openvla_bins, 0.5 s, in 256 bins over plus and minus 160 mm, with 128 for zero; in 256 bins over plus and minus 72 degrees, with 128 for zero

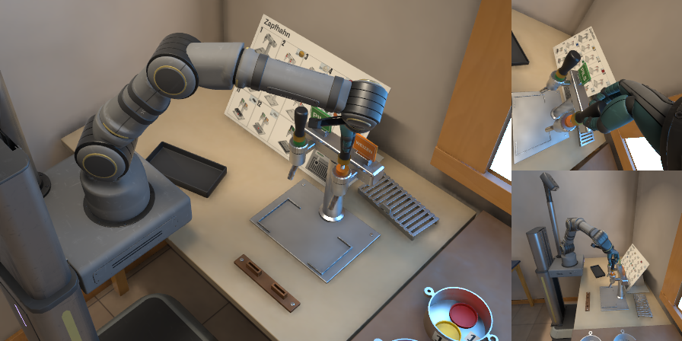R 178 -57 1221, -1 69 73, 16 -72 68, 19, tips 13 22 104, 20 54 105, 5 54 105. Base. Camera 1198, 1 -68 -73

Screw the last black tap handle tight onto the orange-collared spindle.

128 133 133 128 128 128 14 128 128 128 128 128 128 128 128 128 128 128 128
